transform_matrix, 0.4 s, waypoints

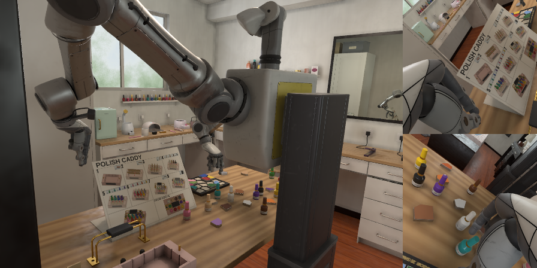R 485 -254 127, -1 0 -100, -100 7 1, 36, tips 13 14 134, 16 86 135, 7 47 80, -11 43 72. L 406 453 330, 2 -2 -100, -75 66 -3, 0, tips 17 -41 133, 20 -54 135, 7 -47 74, -11 -44 65. Base. Camera -406 760 579, 69 -70 -19, -71 -71 3
right matrix: -0.069 -0.998 -0.014 0.485 -0.998 0.069 0.003 -0.254 -0.002 0.014 -1.000 0.127; gripper: 0.036; thumb: 0.013 0.014 0.134; index: 0.016 0.086 0.135; middle: 0.007 0.047 0.080; ring: -0.011 0.043 0.072
left matrix: -0.661 -0.750 0.022 0.406 -0.750 0.661 -0.017 0.453 -0.002 -0.028 -1.000 0.330; gripper: 0.000; thumb: 0.017 -0.041 0.133; index: 0.020 -0.054 0.135; middle: 0.007 -0.047 0.074; ring: -0.011 -0.044 0.065
base: 0.000 0.000 0.000

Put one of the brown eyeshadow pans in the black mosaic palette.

right matrix: 0.424 -0.905 -0.026 0.422 -0.906 -0.424 -0.013 -0.221 0.000 0.029 -1.000 0.127; gripper: 0.035; thumb: 0.012 0.016 0.134; index: 0.016 0.087 0.135; middle: 0.007 0.046 0.080
left matrix: -0.661 -0.750 0.023 0.406 -0.750 0.661 -0.017 0.453 -0.002 -0.028 -1.000 0.330; thumb: 0.018 -0.045 0.133; index: 0.019 -0.056 0.135
